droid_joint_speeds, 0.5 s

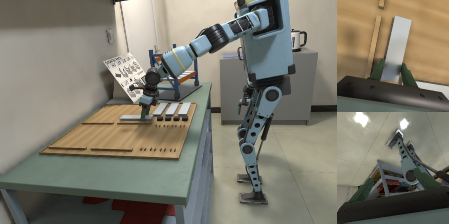R joints -17 8 28 53 64 -60 61, 27 -335 513, 17 52 -83, -77 60 22, 110. L joints 87 51 -112 45 -66 44 -15, 573 563 871, 34 -2 -94, -3 -100 1, 43. Torso joints 512. Base. Camera 196 1519 1271, 24 -90 -36, -97 -22 -10

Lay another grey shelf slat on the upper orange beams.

[0.00, 0.00, 0.00, 0.00, 0.00, 0.00, 0.00, 0.00, 0.48, 0.19, -0.18, 0.36, -0.15, 0.22, 0.18, 0.69, 0.000, 0.000, 0.000, 0.000]
